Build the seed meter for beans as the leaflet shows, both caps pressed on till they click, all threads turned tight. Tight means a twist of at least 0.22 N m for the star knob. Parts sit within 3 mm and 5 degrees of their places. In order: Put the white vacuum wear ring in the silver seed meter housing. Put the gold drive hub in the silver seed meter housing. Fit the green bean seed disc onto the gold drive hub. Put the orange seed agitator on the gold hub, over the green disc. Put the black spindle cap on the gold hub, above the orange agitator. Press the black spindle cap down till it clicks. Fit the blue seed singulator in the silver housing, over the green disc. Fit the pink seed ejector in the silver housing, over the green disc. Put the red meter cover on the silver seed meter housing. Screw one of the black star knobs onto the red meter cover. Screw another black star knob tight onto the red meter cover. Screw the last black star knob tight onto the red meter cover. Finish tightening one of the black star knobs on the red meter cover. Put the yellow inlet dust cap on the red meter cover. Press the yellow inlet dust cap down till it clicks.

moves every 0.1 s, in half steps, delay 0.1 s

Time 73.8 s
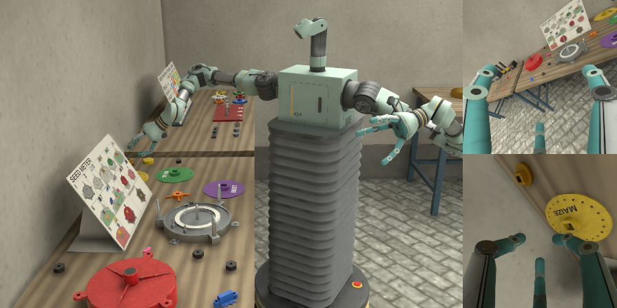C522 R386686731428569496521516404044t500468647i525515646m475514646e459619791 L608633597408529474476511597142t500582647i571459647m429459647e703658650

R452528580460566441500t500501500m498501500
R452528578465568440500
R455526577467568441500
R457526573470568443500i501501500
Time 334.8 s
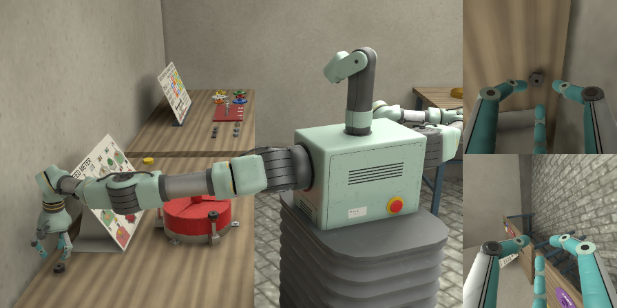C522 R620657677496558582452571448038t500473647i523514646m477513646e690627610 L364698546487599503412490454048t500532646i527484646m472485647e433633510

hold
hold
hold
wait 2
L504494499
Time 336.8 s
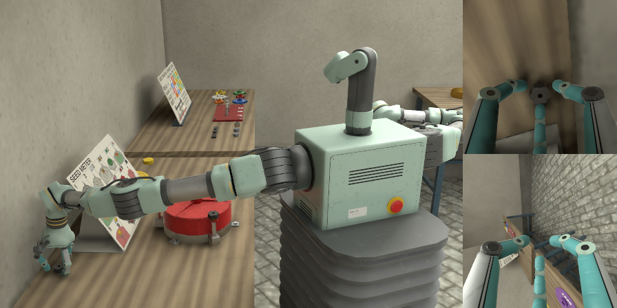C522 R620657677496558582452571448038t500473647i523514646m477513646e690627610 L364711546487599503404488475047t500532646i527484646m472485647e434639514

Li491506500m511506500
Lt500488500i490506500m511506500
Lt500497500i497502500m502501499
Lt500489494i485508492m515509491
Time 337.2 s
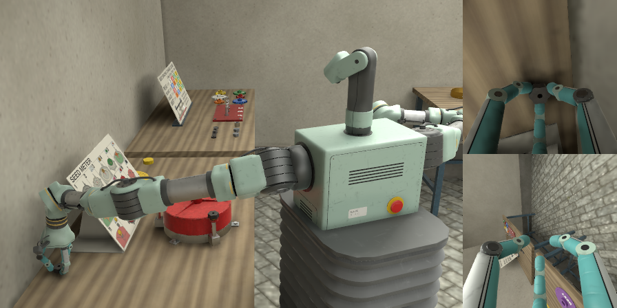C522 R620657677496558582452571448038t500473647i523514646m477513646e690627610 L364711546487599503404488475028t500521648i520489647m481489648e434639514

Lt500477486i472516480m529517479
Lt500470480i464521469m537522469
Lt500471482i465520472m536521471
hold
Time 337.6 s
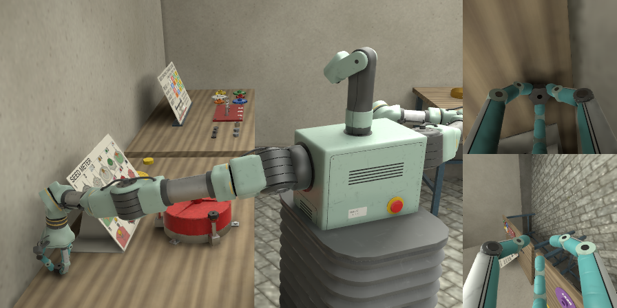C522 R620657677496558582452571448038t500473647i523514646m477513646e690628610 L364711546487599503404488475024t500519645i518489645m482490646e434639514

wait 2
L504468499501496502500
L504438499503492500500
L511398501504472499500
L519372505506454495500
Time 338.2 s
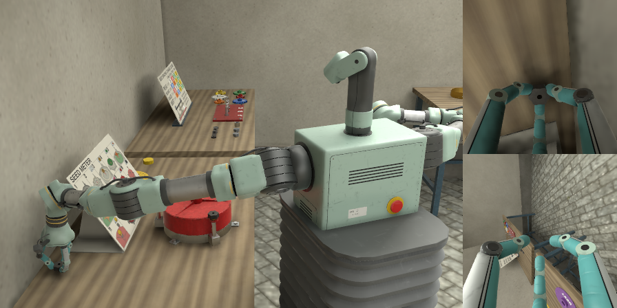C522 R620657677496558582452571448038t500473647i523514646m477513646e690627610 L364707546486599503404488473024t500519645i518489646m482490646e434636511

L530356508508436494500
L539350512508428494500
L547350516506426492500
L556354521506424492500e497452484
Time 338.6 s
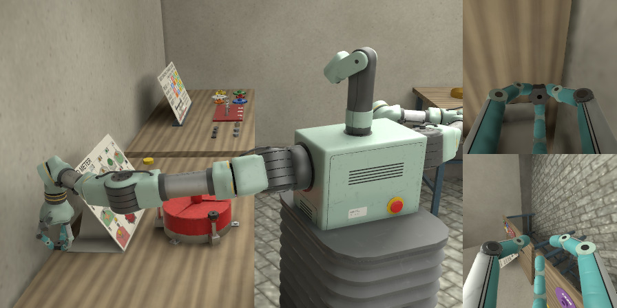C522 R620657677496557582452571448038t500473647i523514646m477513646e690628610 L368687548488599503417492445024t500519645i518489646m482490646e433628505

L571366526506424492500
L589382535506424492500
L608406545506424492500
L623430554505424493500
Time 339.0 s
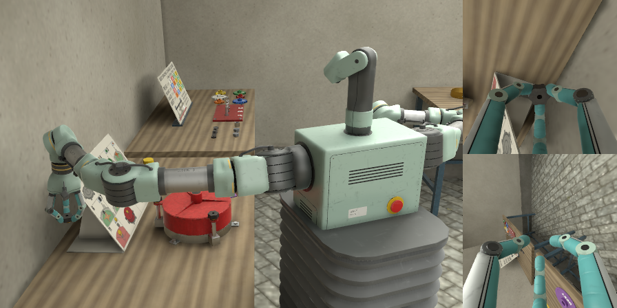C522 R620657677496558582452571448038t500473647i523514646m477513646e690627610 L378667552491600502443497418024t500519645i518489645m482490646e433622502

L632456561505424493500
L637476568504424492500
L638490575504424492500
L638496578504424492500
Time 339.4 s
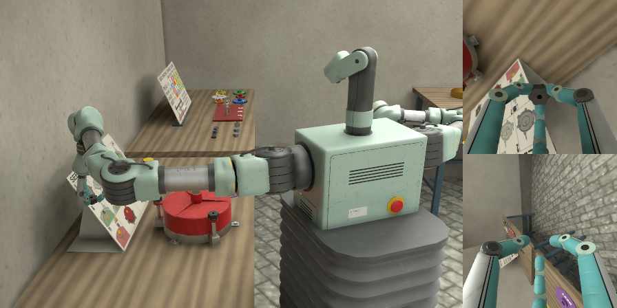C522 R620657677496558582452571448038t500473647i523514646m477513646e690627610 L397660561493600502479500402024t500519645i518489645m482490646e433621501

L636498582504424492500
L636498585502424490500
L633498587502422490500
L630496590501422492500
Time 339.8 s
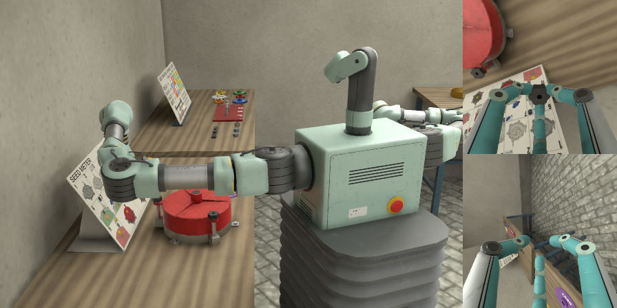C522 R620657677496558582452571448038t500473647i523514646m477513646e690627610 L417660574496600501517502402024t500519645i518489645m482490646e432621508

L627498592501422492500
L624496595499422493500i466521472m536520471
L621498597499422493500
L617496600499422493500
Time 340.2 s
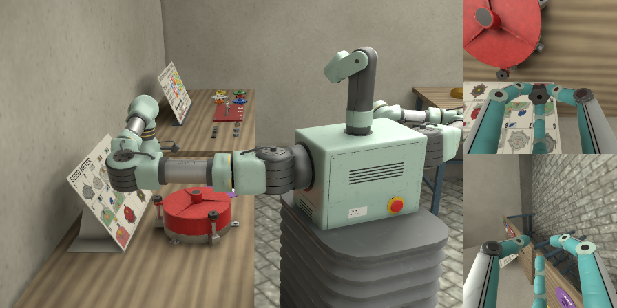C522 R620657677496558582452571448038t500473647i523514646m477513646e690627610 L436660588500600501554501416024t500519645i518489645m482489646e433619521

L614496602499424496500
L613496607499424496500
L610496609498424494500
L606496612498424494500
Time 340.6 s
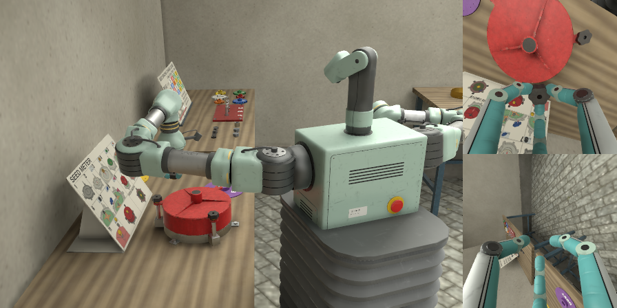C522 R620657677496558582452571448038t500473647i523514646m477513646e690627610 L453660604502600500582498443024t500519645i518489645m482489646e437615539

L603496614498424494500
L600500617496424495500
L598508617496424495500
L592524616496426495500
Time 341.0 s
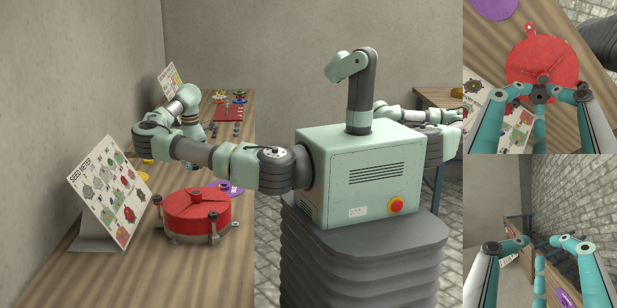C522 R620657677496558582452571448038t500473647i523514646m477513646e690627610 L468660621505600499598494480024t500519645i518489645m482489646e446611557

L581550607496426495500
L567574593496428495500
L548590567496434495500e552548569
L529590541497444497500e533554543
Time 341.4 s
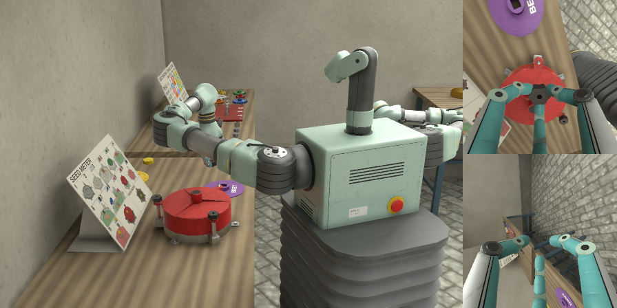C522 R620657677496558582452571448038t500473647i523514646m477513646e690627610 L481668638508600499598492518024t500519645i518489645m482489646e456613572

L513566518499462498500t500473483i465521471
hold
hold
hold
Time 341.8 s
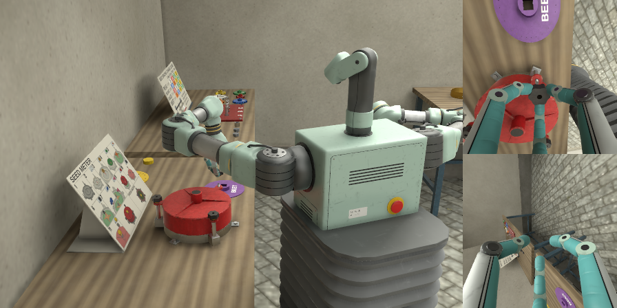C522 R620657677496558582452571448038t500473647i523514646m477513646e690628610 L483678642509600499592492538024t500519645i518489645m482489646e458618574

hold
L500498497
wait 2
L499498496
L498498494
hold
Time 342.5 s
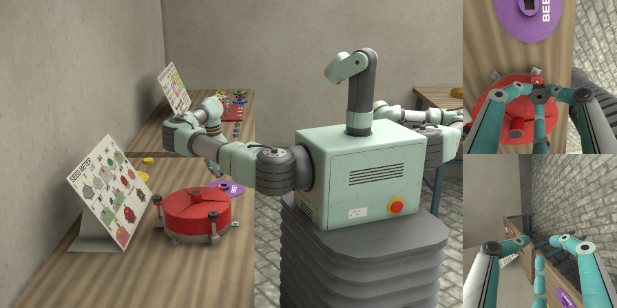C522 R620657677496558582452571448038t500473647i523514646m477513646e690628610 L483678642509600499592492538024t500519645i518489645m482489646e457618574

hold
hold
hold
L500518497
L500536497500500503500
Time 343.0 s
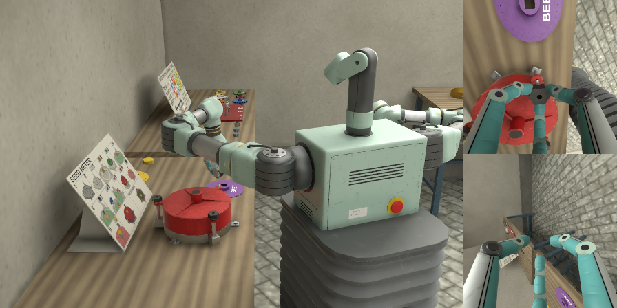C522 R620657677496558582452571448038t500473647i523514646m477513646e690628610 L483678641509600499592492538024t500519645i518489645m482489646e457618573

L500544497
L500540497
L500530497
L500522497500506500500
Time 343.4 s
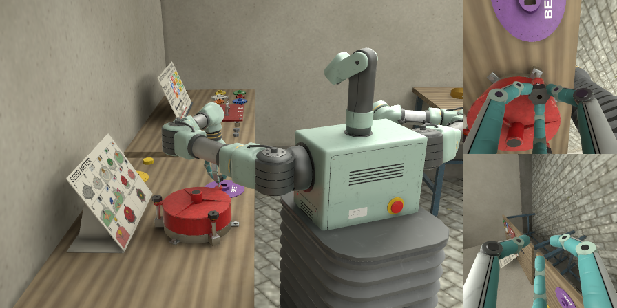C522 R620657677496558582452571448038t500473647i523514646m477513646e690628610 L483684641508600499592493538024t500519645i518489645m482489646e458622574

L500514497500542500500
L500510497501584502500
L500502500501622502500
L502500499503640503500t500474485
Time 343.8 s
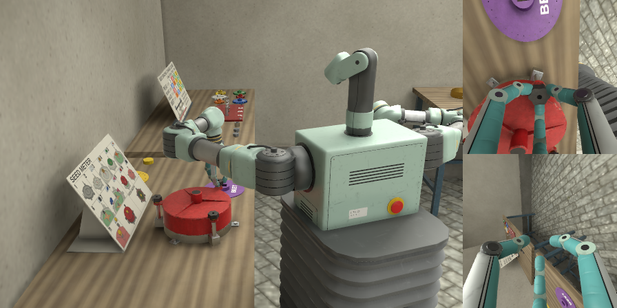C522 R620657677496558582452571448038t500473647i523514646m477513646e690628610 L483687641507600498598493517024t500519645i517489645m482489646e459624575

L500500500503648503500
L499500498504650502500
L499500498504650502500
L499500498504650502500e513538510
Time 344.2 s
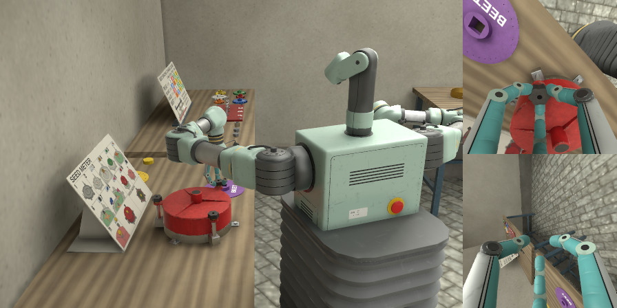C522 R620657677496558582452571448038t500473647i523514646m477513646e690628610 L483687641503600495583494445024t500519645i517489645m482490646e460628576

L500500500504650502500
L500500500503652500500
L500500500504652499500
L500500500504652499500
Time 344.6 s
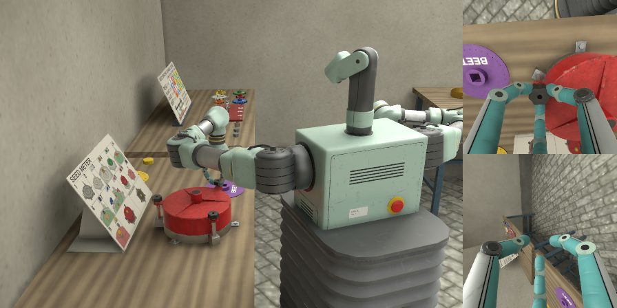C522 R620657677496557582452571448038t500473647i523514646m477513646e690627610 L483687641499600496522496402024t500519645i518489645m482490646e461633576

L500500500505652496500e507546496
L500500500503650497500
L500500500502650496500
L500500500502650496500
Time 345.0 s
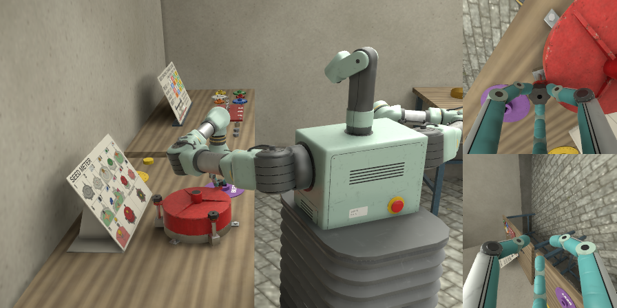C522 R620657677496558582452571448038t500473647i523514646m477513646e690627610 L483687641498600498447497415024t500519645i518490646m483490645e462639576

L500500500502652496500
L502500499501652494500e517542502
L502500499501652494500
L502500499499650496500
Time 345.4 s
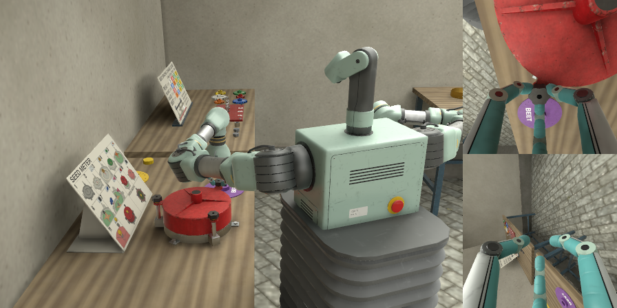C522 R620657677496558582452571448038t500473647i523514646m477513646e690627610 L483687641499600500403499476024t500519645i518490646m483489645e463644575

L502500499500650497500
L502500499500650497500i464521469m535520472e515522506
L502500499500652497500e511514504
L502500499499652498500e507502505
